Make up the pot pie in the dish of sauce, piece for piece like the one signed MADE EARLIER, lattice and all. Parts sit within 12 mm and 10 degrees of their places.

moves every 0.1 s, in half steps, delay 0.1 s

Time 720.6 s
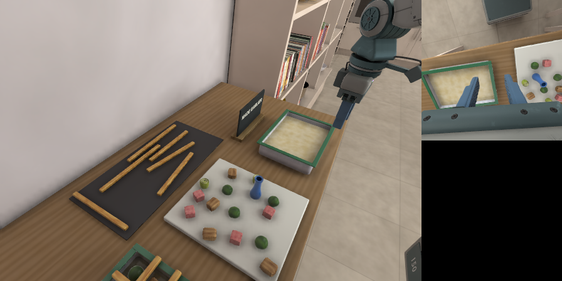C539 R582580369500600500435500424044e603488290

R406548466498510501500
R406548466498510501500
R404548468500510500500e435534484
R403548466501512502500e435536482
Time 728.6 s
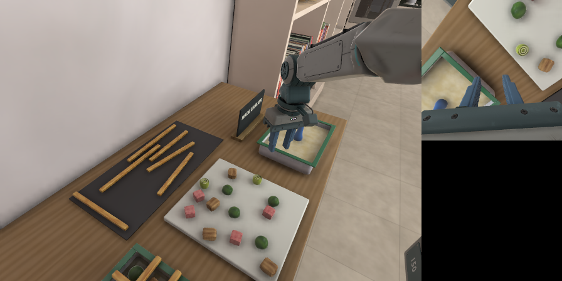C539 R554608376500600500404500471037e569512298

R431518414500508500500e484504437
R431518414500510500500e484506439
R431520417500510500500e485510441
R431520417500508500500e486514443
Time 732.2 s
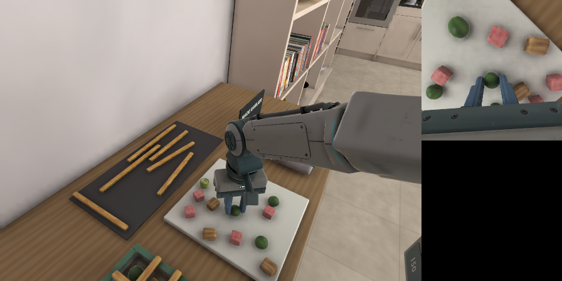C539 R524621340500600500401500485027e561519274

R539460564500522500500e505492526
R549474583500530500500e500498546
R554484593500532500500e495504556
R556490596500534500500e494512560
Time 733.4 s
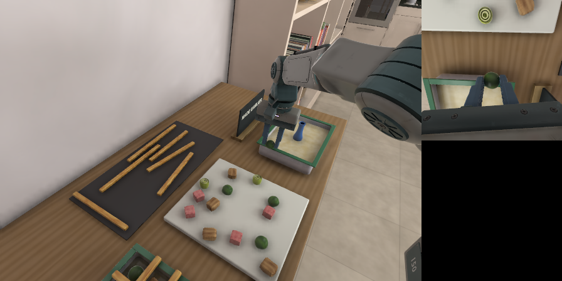C539 R558611395500600500414500552027e562526312

R529518551500518500500e504526545
R515514526
hold
hold
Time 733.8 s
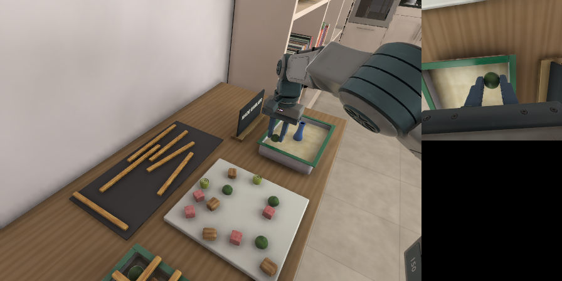C539 R562614402500600499419500559027e563530318

hold
hold
hold
R500520500
R500538500
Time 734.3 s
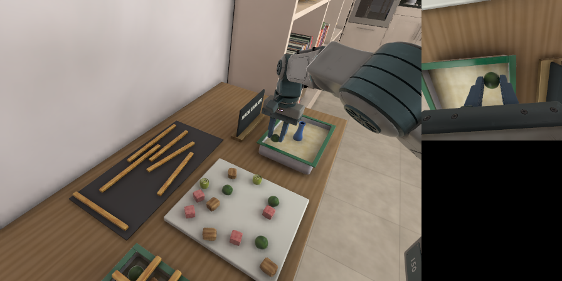C539 R562614402500600500419500558027e563530318

R498540501
R500530500
R500516500
R500506500501500502508
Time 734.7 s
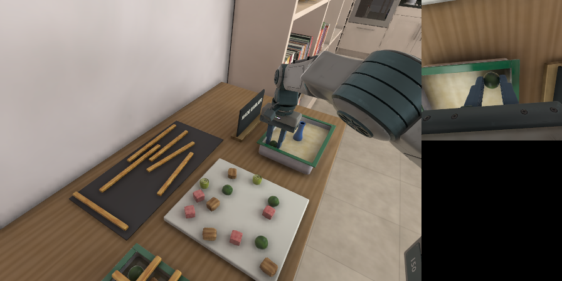C539 R561622402500600500419500558027e562533320

R500502500
hold
hold
R500474500
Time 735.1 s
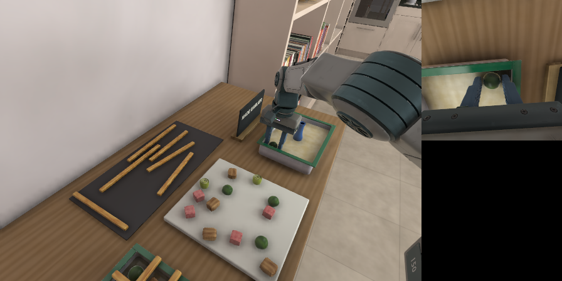C539 R561622402499600500419499558035e562533320

R496450495
R478444474e497476467
R457458450
R436480430
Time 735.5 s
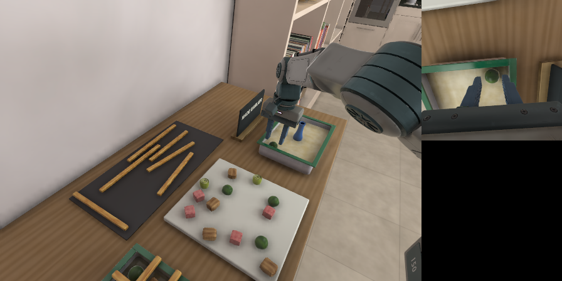C539 R558613399499600500419499558035e562528313

R430498422
R427510418e478502429
R425512416e478506429
R425512416e480506432
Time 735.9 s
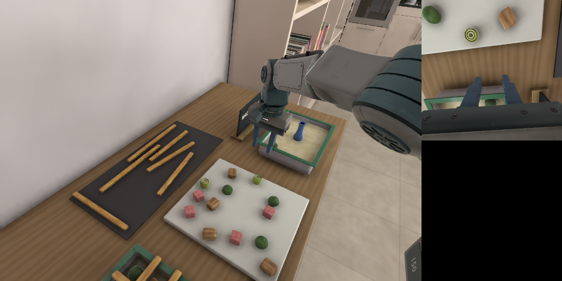C539 R543613382499600500419499558035e557527298

R425508419
R426510420
R430512422
R445520439
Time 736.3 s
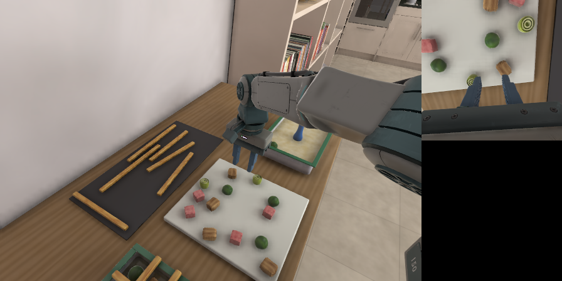C539 R527615365500600500419500558035e555528285

R461526456e488522471
R481520479e491518485
Re496506495
R500498500500502500500
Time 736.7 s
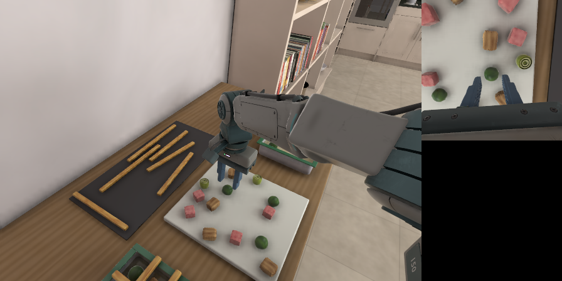C539 R520619357500600500419500558035e553531281

hold
R500500500
R503504500
R504516502
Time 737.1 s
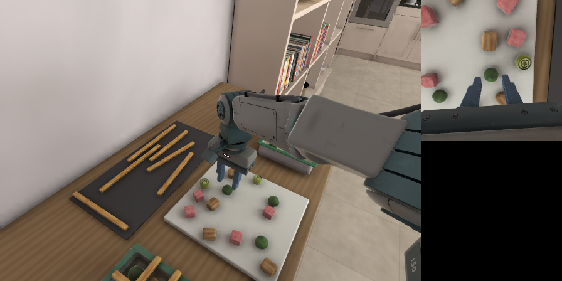C539 R520619357500600500419500559035e553531281

R501530502
R501534502
R501526502
R502514499
